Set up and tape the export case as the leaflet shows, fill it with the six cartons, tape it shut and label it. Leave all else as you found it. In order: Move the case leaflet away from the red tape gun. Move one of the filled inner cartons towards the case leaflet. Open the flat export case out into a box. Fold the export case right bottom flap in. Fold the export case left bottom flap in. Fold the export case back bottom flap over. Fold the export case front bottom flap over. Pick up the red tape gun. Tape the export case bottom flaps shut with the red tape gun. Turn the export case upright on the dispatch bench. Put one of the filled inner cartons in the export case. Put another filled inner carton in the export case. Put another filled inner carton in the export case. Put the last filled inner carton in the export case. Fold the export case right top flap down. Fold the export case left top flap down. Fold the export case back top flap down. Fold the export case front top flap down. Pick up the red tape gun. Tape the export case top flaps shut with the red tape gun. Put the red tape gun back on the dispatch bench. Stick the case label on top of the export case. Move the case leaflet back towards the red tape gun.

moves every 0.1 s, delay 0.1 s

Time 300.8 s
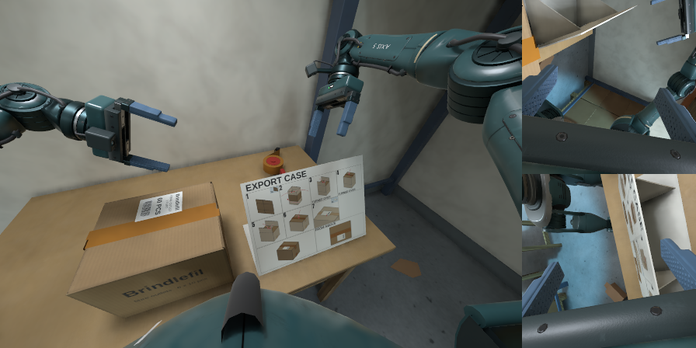C541 R541555351474579445473548583110e573512308 L453549329590542508542409504110e370532257 E496541

hold
hold
hold
hold
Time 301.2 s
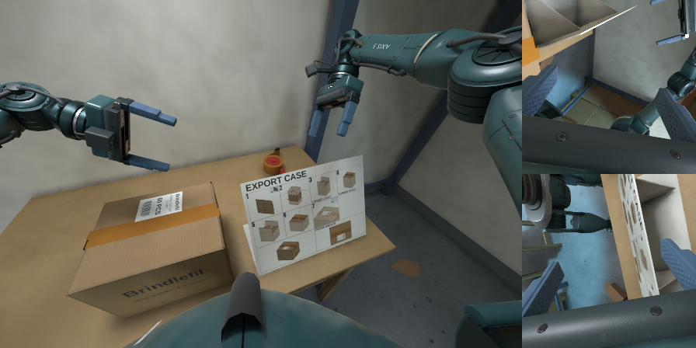C541 R541555351474579445473548583110e573512308 L453549329590542508542409504110e370532257 E496541

hold
hold
hold
hold
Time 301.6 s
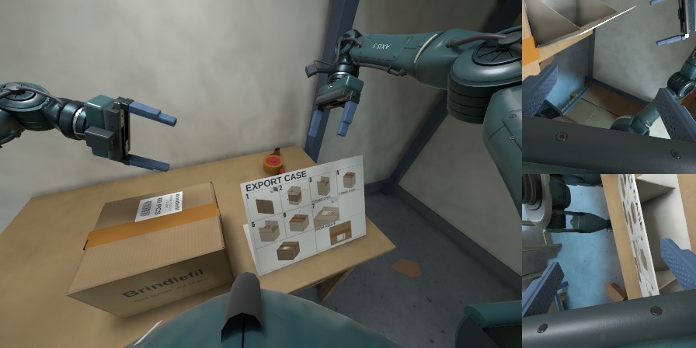C541 R541555351474579445473548583110e573512308 L453549329590542508542409504110e370532257 E496541

done
